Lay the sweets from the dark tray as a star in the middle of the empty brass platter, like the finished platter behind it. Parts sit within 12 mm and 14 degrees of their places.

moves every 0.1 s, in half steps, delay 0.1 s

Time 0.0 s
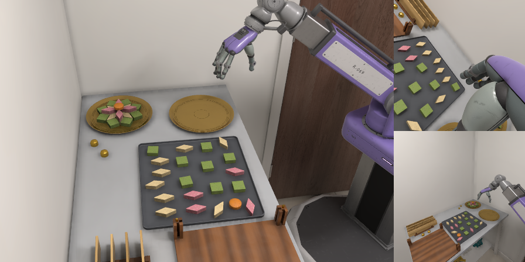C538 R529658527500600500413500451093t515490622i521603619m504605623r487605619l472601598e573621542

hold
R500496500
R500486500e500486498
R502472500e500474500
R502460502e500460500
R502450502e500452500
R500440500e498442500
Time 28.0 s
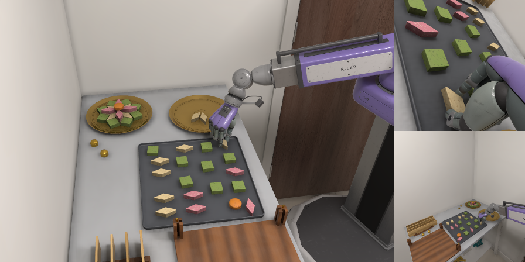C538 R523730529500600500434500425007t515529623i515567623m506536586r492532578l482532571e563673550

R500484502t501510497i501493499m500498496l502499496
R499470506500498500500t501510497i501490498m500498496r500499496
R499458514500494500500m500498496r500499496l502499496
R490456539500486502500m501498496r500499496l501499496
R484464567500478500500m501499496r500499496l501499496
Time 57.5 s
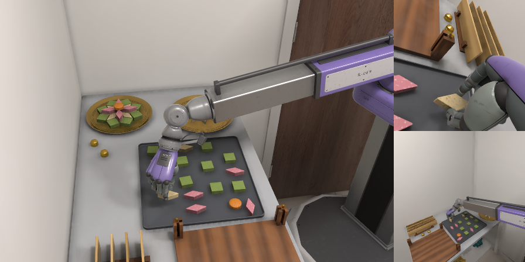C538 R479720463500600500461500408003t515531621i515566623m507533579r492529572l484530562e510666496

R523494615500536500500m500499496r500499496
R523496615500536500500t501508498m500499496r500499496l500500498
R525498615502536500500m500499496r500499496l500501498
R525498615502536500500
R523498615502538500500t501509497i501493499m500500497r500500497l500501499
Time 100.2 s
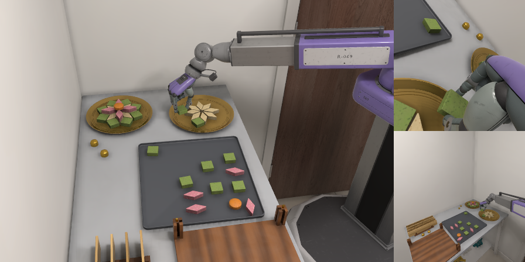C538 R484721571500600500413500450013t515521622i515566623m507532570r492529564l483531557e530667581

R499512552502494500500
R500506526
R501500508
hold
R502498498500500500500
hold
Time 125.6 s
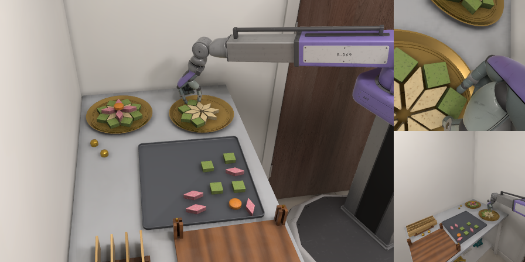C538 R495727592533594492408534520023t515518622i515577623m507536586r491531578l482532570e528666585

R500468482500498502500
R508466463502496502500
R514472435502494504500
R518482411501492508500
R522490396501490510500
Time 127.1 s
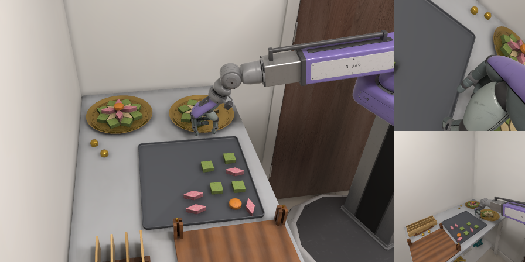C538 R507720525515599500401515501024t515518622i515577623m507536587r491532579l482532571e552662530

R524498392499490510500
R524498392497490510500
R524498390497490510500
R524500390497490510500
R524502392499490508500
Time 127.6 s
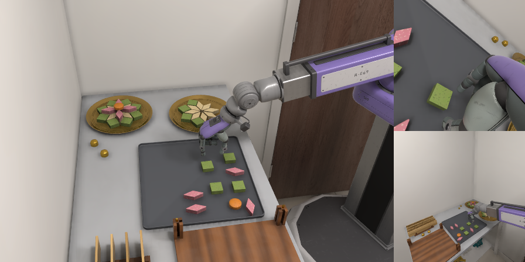C538 R512720500507600501400507493024t515518622i515577623m507536587r491532579l482532571e560663513

R521504402499492508500
R518506413497492508500
R514506435497494506500
R510504455498496504500
R506502476
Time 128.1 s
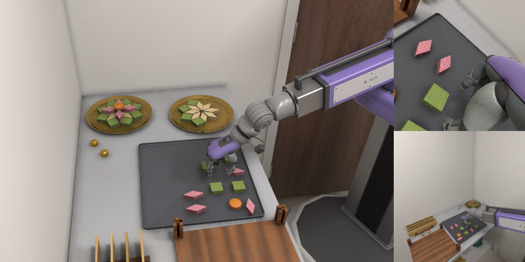C538 R517721477500600501401500486024t515518622i515577623m507536587r491532579l482532571e566666494

R503500492
hold
hold
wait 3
R502498504
hold
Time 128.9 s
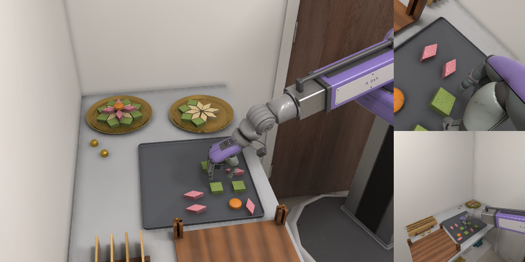C538 R517721476500600500401500486024t515518622i515577623m507536587r491532579l482532571e567666494

R500500504
R500500502
hold
hold
R491512493
R481526484
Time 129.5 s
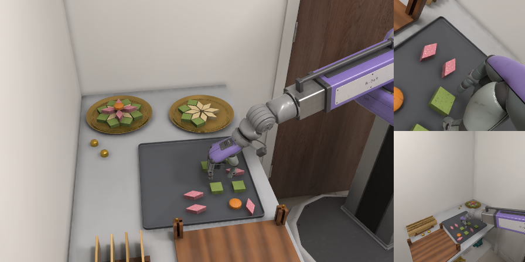C538 R517722476500600500401500486024t515518622i515577623m507536587r491532579l482532571e566666493

R483534486
R493532493
R502526500
R502520502
hold
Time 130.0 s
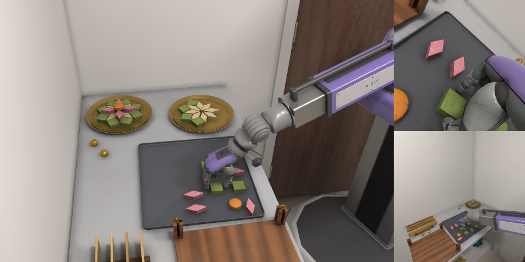C538 R515729474500600500401500486024t515518622i515577623m507536587r491532579l482532571e564672491

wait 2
Rt501503500i500498500
Rt501506500i500495500
Rt500509500i500491500
Rt500505500i500494500
Rt500499500i500498500
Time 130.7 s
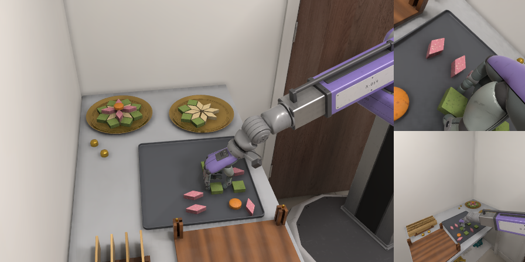C538 R514730474500600500401500486016t515523622i515572623m507536587r491532579l482532571e564673491

Rt501504498i501494499m500500499r500499498l500500499
R502492500t501509497i501490498m500498496r500499496l501499497
R502482502i501491499l502499496
R501466510500502500500t501510498i501491499m500498496r500499496l502500496
R502454522500506500500t500510498m500498496r500499496l502500496
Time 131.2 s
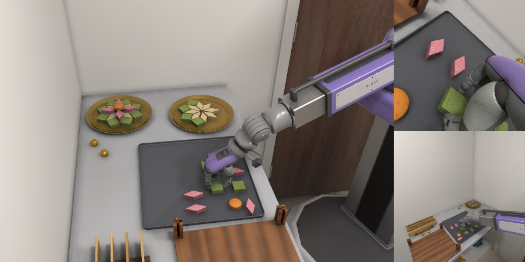C538 R515728474500600500401500486014t515524622i515570623m507535583r491531576l483531567e564671492

R505456551500518500500m500498496r500499496l501499496
R509464581500528500500t500509498m500499496r500499496l501499496
R512478608500536500500m500499496r500499496l501499496
R511488616500540500500m500499496r500499496
R513496622500542500500m500499496r500499496l500500498
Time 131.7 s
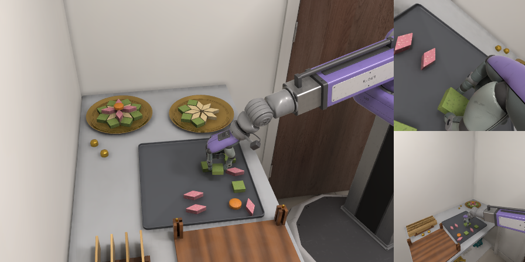C538 R516720488500600500400500503012t515524622i515570623m507533578r491529571l484530561e567665500

R511500620502542500500m500499496r500499496
R513500620502542500500
R513500620502542500500m500500497r500500496l500501499
R513500622502542500500
R511500620502542500500
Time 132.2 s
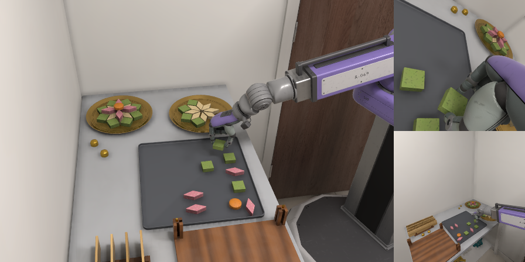C538 R519719520500600499409500541011t515524622i515570623m507532572r492528567l483530558e570664519

R511500620502542500500m500501498r500500497l500501500
R513500622502542500500
R513502620502542498500
R513506620502542498500
R510510609502540500500
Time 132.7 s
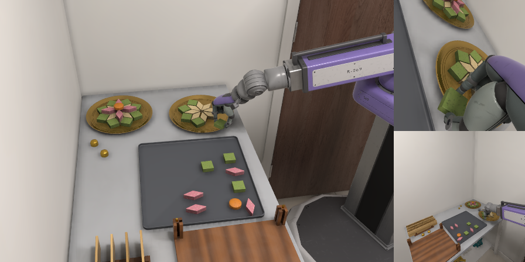C538 R522720550500600499428501570012t515524622i515570623m507533570r492528565l483531557e569664536

R509514597502534500500
R507516573502526500500
R505514553502520500500
R503508528
Rt502508498r500501498
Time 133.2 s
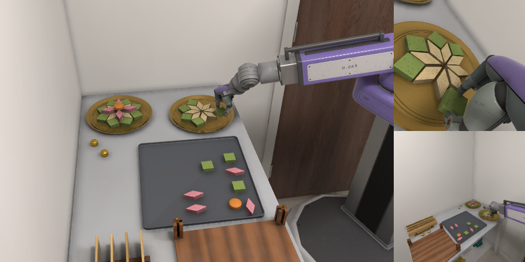C538 R524723569500600500447500585012t515524622i515570623m507533570r492528565l483531557e566667546

hold
hold
hold
hold
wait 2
R502506500
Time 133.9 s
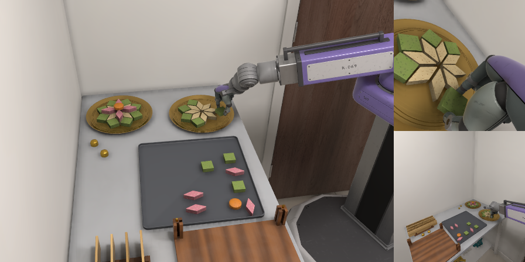C538 R524723569500600500447500585012t516524622i515570623m507533570r492529564l483531557e566667546

R502512500500498500500
R502522500
R502526500
R500524500
R500518500
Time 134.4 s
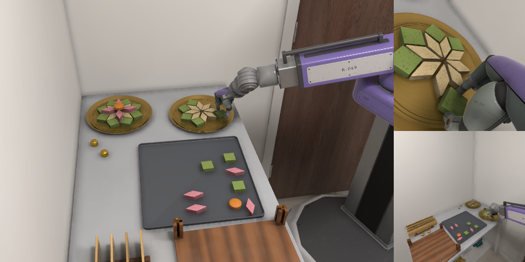C538 R524728569500600500447500585012t516524622i515570623m507533570r492529564l483531557e566671546

R500510500
hold
Rt500508499
hold
hold
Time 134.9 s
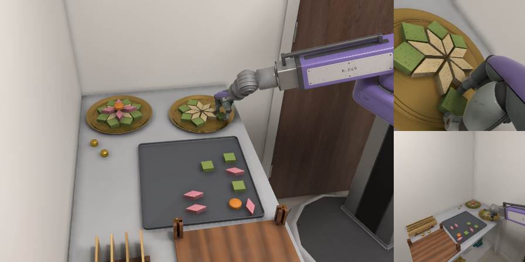C538 R524730569500600500447500585012t516524622i515570623m507533570r492529564l483531557e566673546

Rt500504499i500495500r500500499
Rt500500499i500501500r500500499l500500499
Rr499500500l499500500
Rt500499500r499500500l500500501
Ri500501500r500500501l500500501
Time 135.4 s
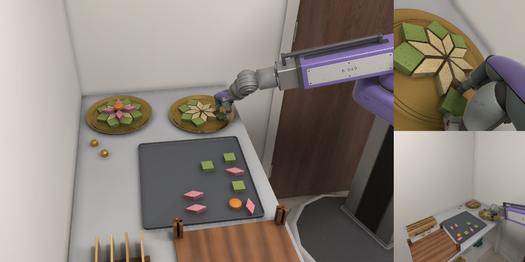C538 R524730569500600500447500585014t516523622i515572623m507533570r491529564l482531556e566672546

R502498500502500502500t500499500i500502500m500500501l501500501
R502496496513498507500t500497500i500504500
R505492494525500514500
R507492493532500519500t500498500m500500504r500500503l500500502
R507492495534500521500m500501505r500501507l500499506
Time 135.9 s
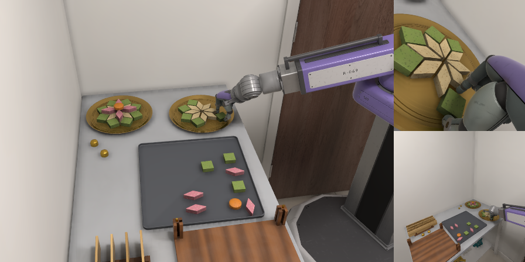C538 R524729569493599511447487584019t516520622i515575623m507533571r492529565l482531557e568674542

R500492500528500519500m499502511r500501505l500499508
R495494508521500514500m499502507r499502508l500501509
R491498515511500507500m500503506r499501503l500501505
R490500517m500501503r499501503l500501504
R491500515m500501503r500501503
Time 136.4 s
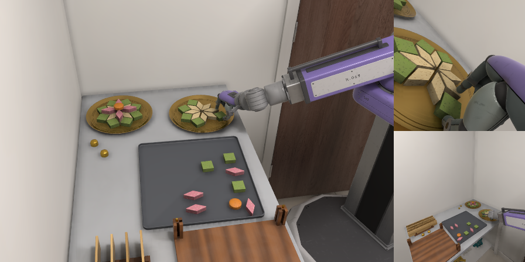C538 R523727572482594529449466579021t515519622i515576623m507536582r491531575l482531567e572680537

R495498510l500501502
Rm500501502l500501502
Rm500500502
R500500500m500500502
Rm500500502l501500501
hold
Rt500502500i500497500
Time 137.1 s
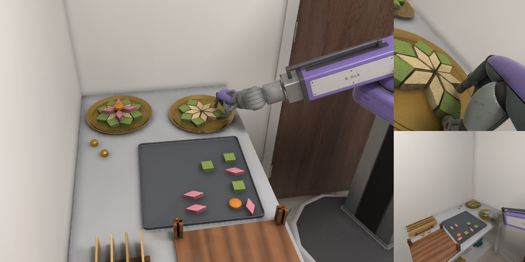C538 R522727573482594529450466579021t515519622i515576623m506536586r491532578l482532570e571680538

R502490498t500499500i500501500
R505478494t500498500i500502500
R506468478498502500500
R506464460494506497500
R506470432490512495500
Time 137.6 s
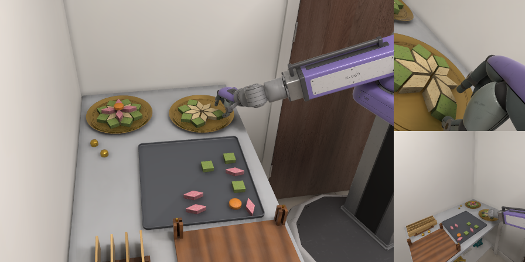C538 R523722569483595528451467581023t515518622i515577623m506536587r491532578l482532570e572676535

R508482410489518493500
R510492392485520493500
R511496385483522492500
R511498383483522492500
R511500381483522492500
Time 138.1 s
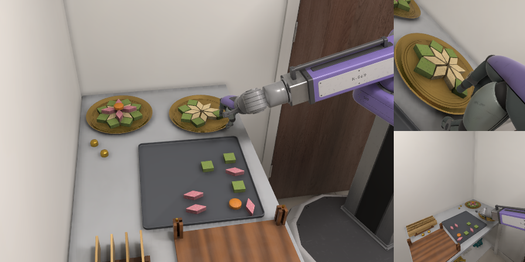C538 R526720543492598518464480591024t515518622i515577623m506536587r491532578l482532570e567670515

R511500381481522492500
R513500383481522492500
R512504391480522494500
R511506403482520494500
R509506423486516497500
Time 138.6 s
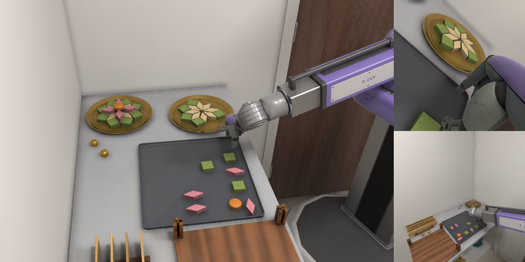C538 R529720517498600506479494598024t515518622i515577623m506536587r491532578l482532570e562667498

R505506442490510497500
R503504470494506499500
hold
hold
hold
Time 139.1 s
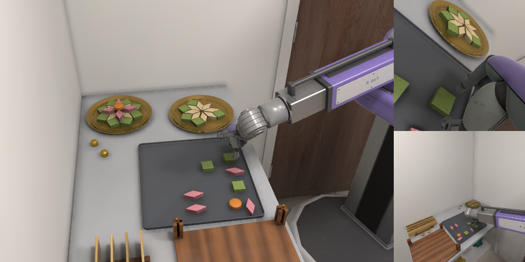C538 R530721507500600500486500599024t515518622i515577623m506536587r491532578l482532570e560666490

hold
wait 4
R491512513
R484526521
R486534519
R495532508
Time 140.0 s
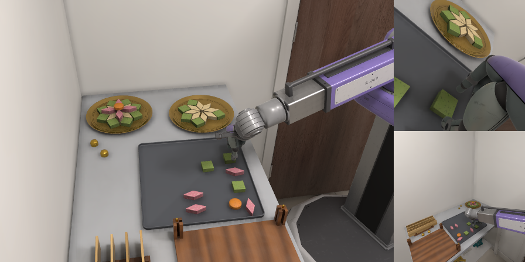C538 R528724509500600500486500599024t515518622i515577623m506536587r491532578l482532570e558668491

R500526502
R502520502
R502510502
hold
hold
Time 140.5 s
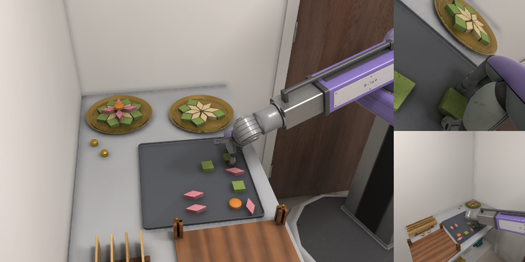C538 R527730510500600500486500599024t515518622i515577623m506536587r491532578l482532570e558674492

hold
Rt500503500i500505500
Rt500507500i500501500
Rt500510500i500497500
Rt500504500i500493500
Rt500503500
